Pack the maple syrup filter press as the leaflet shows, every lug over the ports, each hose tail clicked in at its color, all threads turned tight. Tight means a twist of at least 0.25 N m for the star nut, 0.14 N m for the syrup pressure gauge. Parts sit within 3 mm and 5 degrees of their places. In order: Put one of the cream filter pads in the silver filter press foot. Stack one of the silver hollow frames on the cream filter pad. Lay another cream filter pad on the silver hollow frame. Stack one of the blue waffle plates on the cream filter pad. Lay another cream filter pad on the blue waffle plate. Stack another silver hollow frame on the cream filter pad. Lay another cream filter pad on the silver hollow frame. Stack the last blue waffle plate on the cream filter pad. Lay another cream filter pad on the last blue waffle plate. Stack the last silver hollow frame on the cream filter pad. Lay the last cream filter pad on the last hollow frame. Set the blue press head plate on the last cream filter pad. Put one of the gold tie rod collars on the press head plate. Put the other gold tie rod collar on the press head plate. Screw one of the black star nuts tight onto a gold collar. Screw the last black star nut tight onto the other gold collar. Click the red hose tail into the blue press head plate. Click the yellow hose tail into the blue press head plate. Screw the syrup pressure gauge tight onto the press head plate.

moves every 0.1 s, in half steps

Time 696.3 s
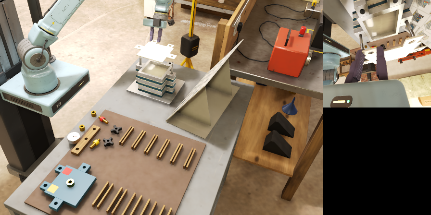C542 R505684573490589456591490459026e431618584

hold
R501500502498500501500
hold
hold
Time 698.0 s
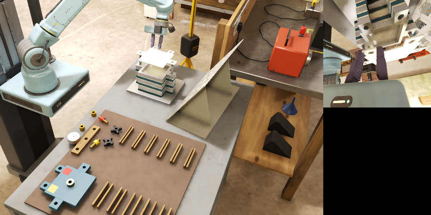C542 R506694576490589455590490459026e435623587

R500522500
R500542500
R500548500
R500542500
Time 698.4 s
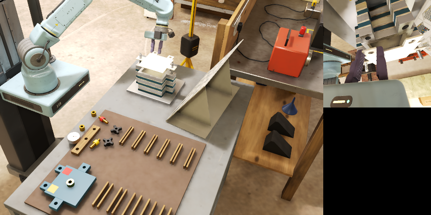C542 R506703576490589455590490459026e437625588

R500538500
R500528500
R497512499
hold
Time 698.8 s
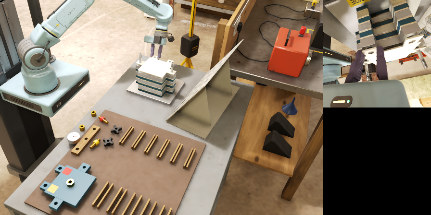C542 R506708576490589455590490459026e438628589

R500500500
hold
R500500500500500500516
hold
hold
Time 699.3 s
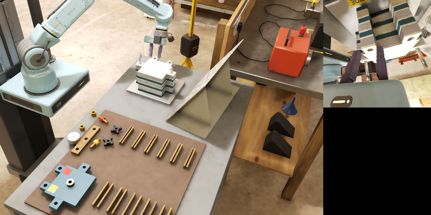C542 R506708576490589455590490459040e438628589

hold
R500496500
R506476506
R509452506500498500500
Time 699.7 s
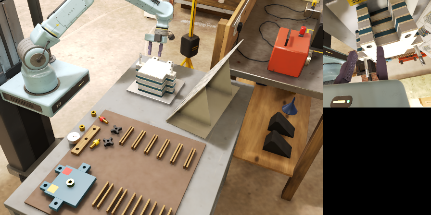C542 R507704577490589455591490459042e438627589

R500434481504494502500
R491424447508492505500
R485428420509488506500
R479440405510484508500
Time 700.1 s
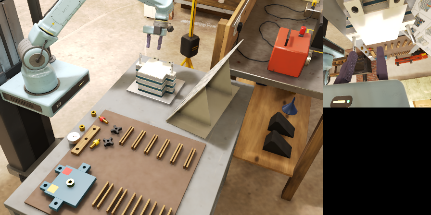C542 R504689564490591459594495466042e433618581

R475454395512482509500
R473464392514482510500
R470478391514480510500
R467488391515478512500
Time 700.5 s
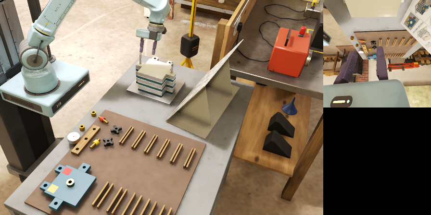C542 R498682540488594468598505481042e428609565

R467500391515476512500
R466512389515474512500
R463520391516474511500
R461524392516474511500
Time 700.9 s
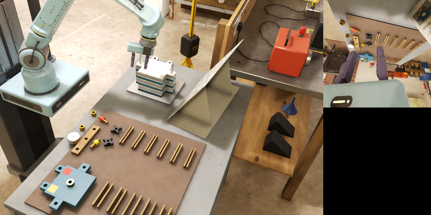C542 R490685515485596477599515501042e425605551

R461526395516474511500
R459528393515472509500
R458528394514472508500
R454528396514472508500
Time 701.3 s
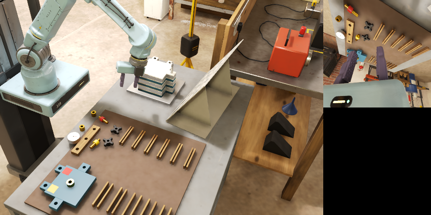C542 R481691492483597485595521525042e426606537

R454530396515470505500
R453530402514472503500
R452530405511472503500
R455528413510474501500
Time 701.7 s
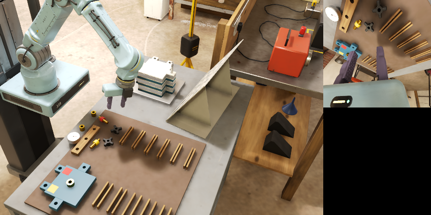C542 R471698470483598491586519547042e425608523

R456526421511476498500
R454526423510476496500
R451530417508474495500
R447534408508472495500
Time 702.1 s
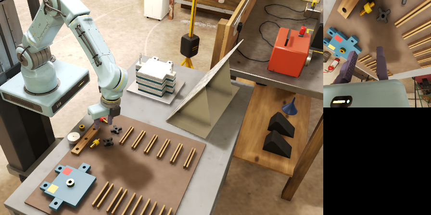C542 R460704452487599495576513564042e421611509

R442536404508470495500
R442536407506470494500
R442536407505470492500
R441536405505468492500
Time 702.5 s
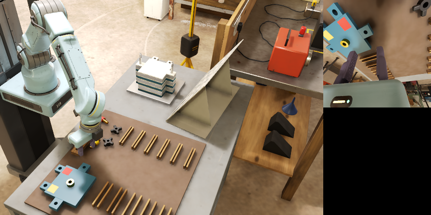C542 R448712431493600498559506581042e415618492

R441538405504468491500
R446536413503472489500
R454528430502478492500
R466520448501484494500
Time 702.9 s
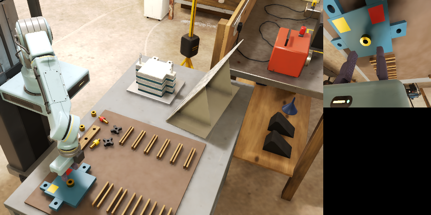C542 R436720413499600500542500591042e405626477

R483510473501490497500
hold
hold
hold
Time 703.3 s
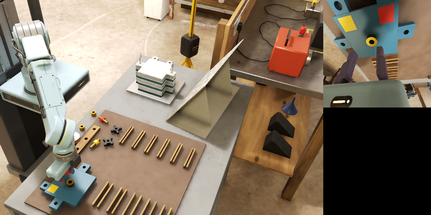C542 R435720411500600500539500592042e404628474

R501520502
R502536503
R502540503
R501534502499500498500
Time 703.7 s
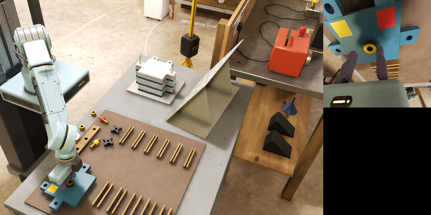C542 R435727412500600500539500592042e405631473

R500530500
R500524500
R500514500
hold
hold
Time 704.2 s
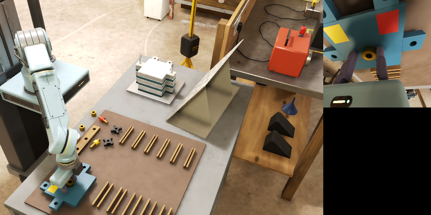C542 R435731412501600500539500592042e405633471

R500502500500500500490
R500502500500500500490
R500502500500500500460
hold
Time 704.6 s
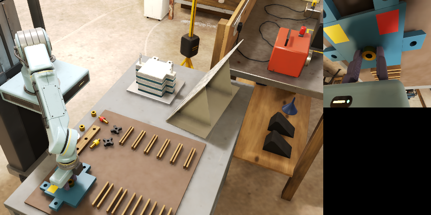C542 R435731411501600500539500592028e405633471

hold
hold
hold
hold
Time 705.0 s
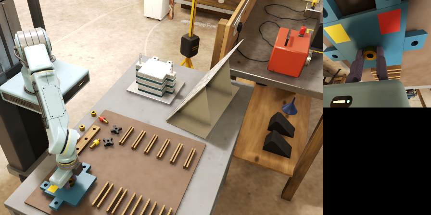C542 R435731411501600500539500592026e405633471

R501488502
R501464502
R502436503500502500500
R503418508500502500500
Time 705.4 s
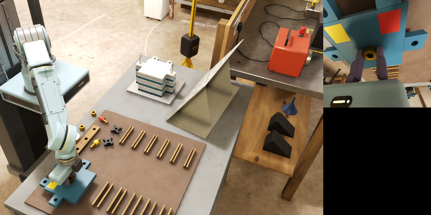C542 R435725412501600501540499592025e404630473

R512412519502504499500
R520402532502508499500
R528404549502514499500
R535412563503518501500
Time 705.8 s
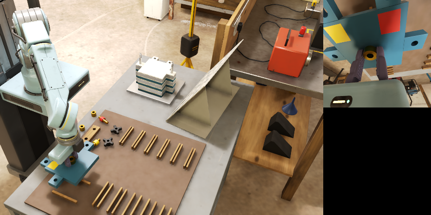C542 R439706419502600502546497589025e403619483

R542426575501520502500
R547442584501522502500
R551456593501526502500
R553466597500528504500
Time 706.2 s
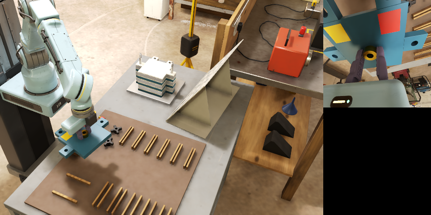C542 R449693437501600503561497579026e406610497

R554474598500528504500
R553480597500526504500
R552482599500528504500
R552480599500528504500
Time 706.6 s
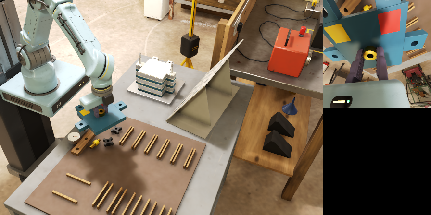C542 R461689459499600503577499564025e410604511

R552480599499528503500
R550480599499530503500
R548480600502532503500
R550480599501532502500
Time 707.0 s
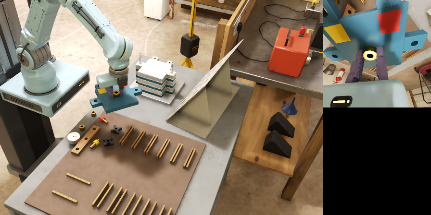C542 R472686481498600504590500544025e413602522

R545482592499530503500
R536484581499526503500
R535484579498528501500
R538486592498534501500
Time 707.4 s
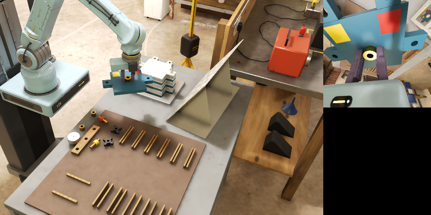C542 R481683500497600503598502522025e415601531

R541488604498536501500
R541490604498536501500
R540492602500536500500
R539496605499536498500
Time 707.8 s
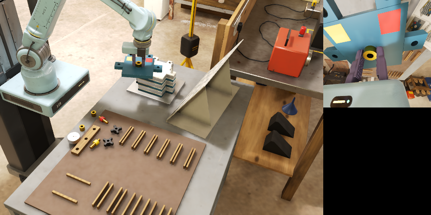C542 R490682523498600503600502493025e418601542

R537498602497536499500
R537498604497538499500
R533498595497534499500
R526498576499526498500
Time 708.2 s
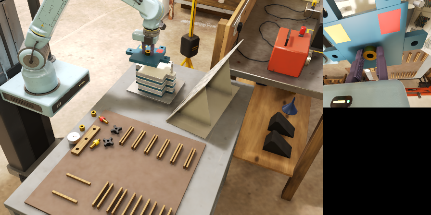C542 R499683545499600500594501466025e422603552

R518498548499518498500
R506496517
hold
R499494498
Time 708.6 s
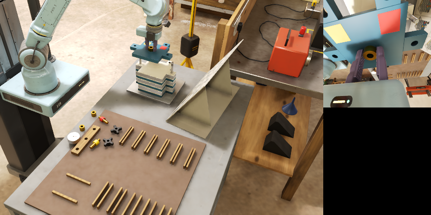C542 R501683552500600500591500459026e424604556

hold
R508500505
R522508510501500502500
R531516511
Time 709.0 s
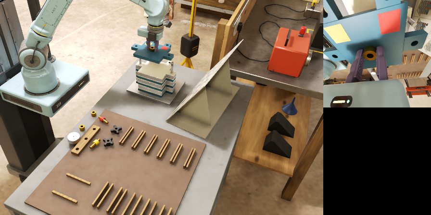C542 R503684553500600500591500459025e426606556

R524520509
R510516505
R504510502
R500506500
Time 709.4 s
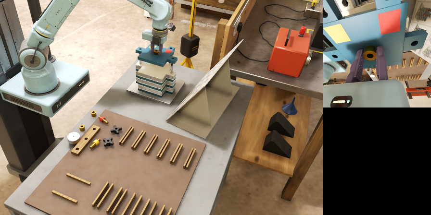C542 R507689554500600500591500459025e431609557

R500504500
R498502501
hold
hold
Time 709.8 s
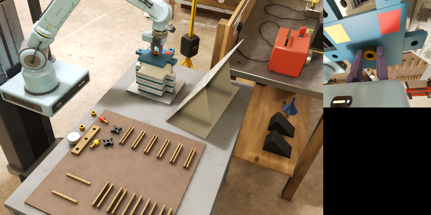C542 R507691554500600500591500459025e431610557

hold
hold
R500516500
R500538500
R500548500
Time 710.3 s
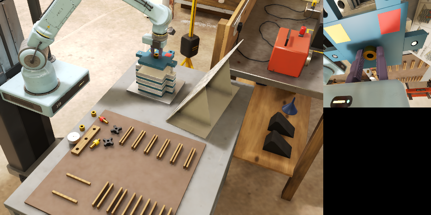C542 R507695554500600500591500459025e433611557

R497542499
R497534499
R498524501
R498508501
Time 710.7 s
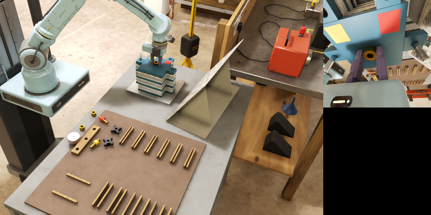C542 R507704554500600500591500459025e436614558

hold
hold
hold
R500500500500500500510
R500500500500500500509
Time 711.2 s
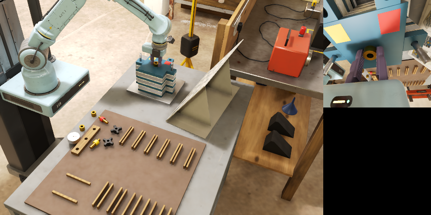C542 R507705554500600500591500459029e436614558

hold
hold
R500498500
R502478499
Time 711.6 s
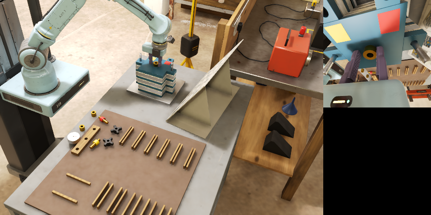C542 R507704554500600500591500459035e436614558

R501456494
R492442486500502500500
R479438478502504499500
R460444462502506499500
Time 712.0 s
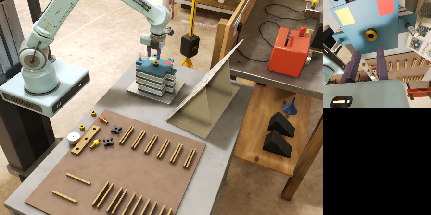C542 R504691550501600501590500457035e430609556

R440456445502508499500
R425474433502514499500
R419492430502518499500
R426512438503516501500
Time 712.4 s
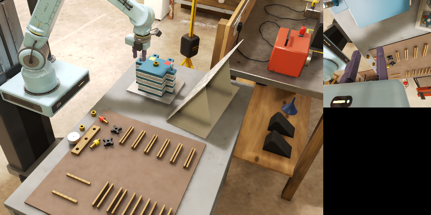C542 R488687536502600502585499447035e417600550

R433528445503516501500
R438538449503518501500
R436544450503518501500
R429552447500520500500
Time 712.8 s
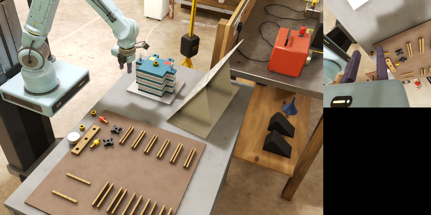C542 R473696524502600504577501436035e411597546

R427558447500524500500
R430560452500524500500
R437558459500524500500
R442556463500524500500
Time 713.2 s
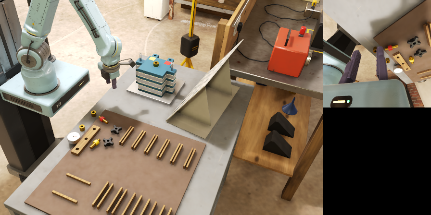C542 R458709514503600503564500423035e410597541

R443556465500526500500
R437562464499530503500
R431566461498532504500
R436562462496530505500
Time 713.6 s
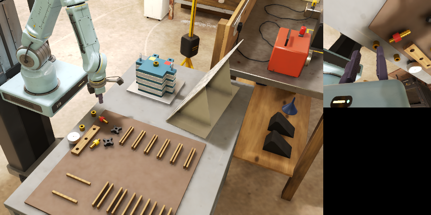C542 R444724505502600501545500410035e415600534

R446550470496526505500
R469528484498516504500
hold
R500500500500500500500
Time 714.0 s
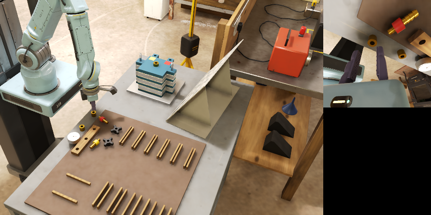C542 R438729502500600500536500407035e419603529

hold
hold
R499518498
R498536497
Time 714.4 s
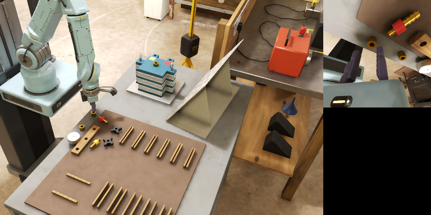C542 R438732502500600500536500407035e420604528

R497540495
R497534499
R500530500
R500524500
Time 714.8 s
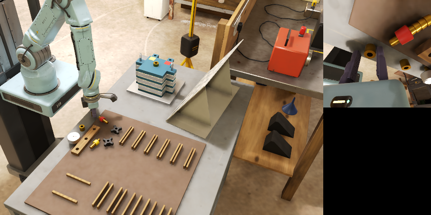C542 R438739502500600500536500407035e424609520

R500514500
hold
R500500500
hold
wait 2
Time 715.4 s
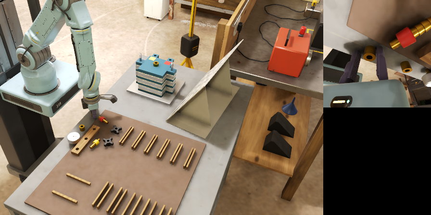C542 R438740502500600500536500407035e425610518

R500500500500500500465
hold
hold
hold
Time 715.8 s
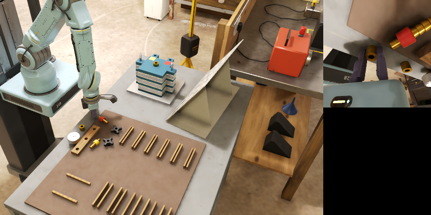C542 R438740502500600500536500407020e425610518

hold
hold
R500484500
R501458502
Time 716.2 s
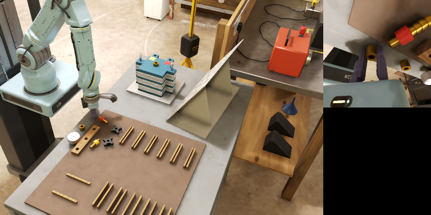C542 R438737502500600500536500407019e424609520

R506438506500498500500
R513432513502496499500e460462558
R524426527503490501500e453462560
R537416541503486501500
